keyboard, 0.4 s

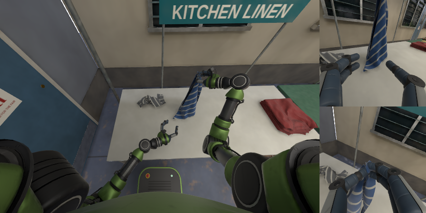R 266 443 563, -25 30 92, 85 -38 36, 0, tips 0 -17 142, 12 -4 144, -12 -4 143. L 84 698 326, 51 14 85, 86 0 -51, 60, tips 0 39 146, 12 -38 147, -12 -38 147. Base. Head 0 55. Camera 1678, 0 82 57, 100 0 0

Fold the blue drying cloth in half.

R> a15 r17 L> d4 f3 w23 i1 l1
